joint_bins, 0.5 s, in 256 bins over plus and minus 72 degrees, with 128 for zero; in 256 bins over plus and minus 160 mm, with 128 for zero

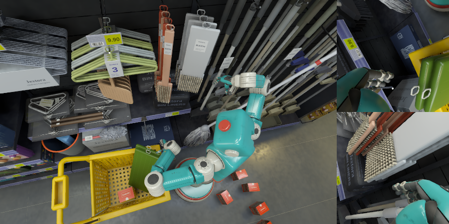R joints 128 52 -60 113 -82 115 -118, 279 -152 1162, 0 0 -100, 100 0 0, 63, tips 10 -8 81, 14 69 82, 3 70 83, -8 70 80, -19 69 68. L joints 73 72 -98 139 32 -72 -4, 282 208 834, 32 65 -69, -39 75 53, 63, tips 10 8 81, 14 -69 82, 3 -70 83, -8 -70 80, -18 -68 68. Torso joints 322. Camera 81 389 1880, 31 -32 -90, -62 -79 7

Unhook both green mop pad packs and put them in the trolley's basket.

done
